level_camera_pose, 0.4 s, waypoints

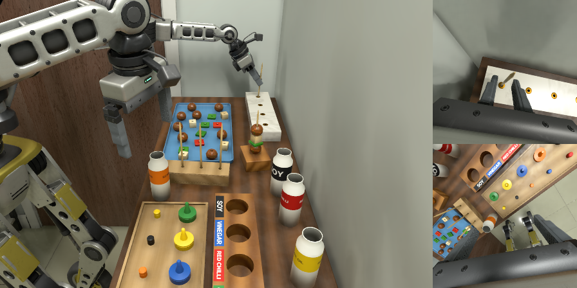R -124 291 505, 3 100 9, -47 9 -88, 110. L 160 448 1166, 57 82 0, 0 0 -100, 28. Base. Camera 551, 0 53 85, 100 0 0
R469573376503600509453509412110 L540612542557582500500500400028 B500500500

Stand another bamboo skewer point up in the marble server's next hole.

L525610535558582499497500400028
